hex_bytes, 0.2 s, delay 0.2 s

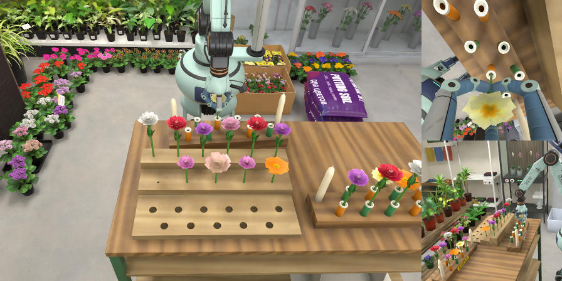R 47 689 896, 1 100 0, -83 1 -56, 2, tips 0 -11 132, 7 4 132, -7 4 132. Base. Camera 820, 2 69 73, 100 -3 0

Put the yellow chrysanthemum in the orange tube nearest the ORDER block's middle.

80180085F7FA8107FFFFF800800800800800800800800800800800800
